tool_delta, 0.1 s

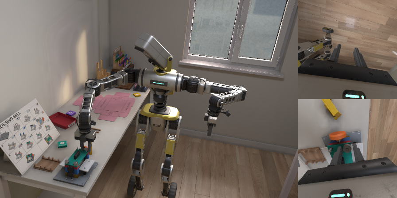R -309 959 1244, 0 100 -1, 99 0 -16, 33. L 413 843 1316, -1 100 1, -24 0 -97, 40. Base. Camera 1072, 3 44 90, 100 -6 0

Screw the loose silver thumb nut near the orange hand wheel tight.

R500500500500500500480 L500500500 B500500500
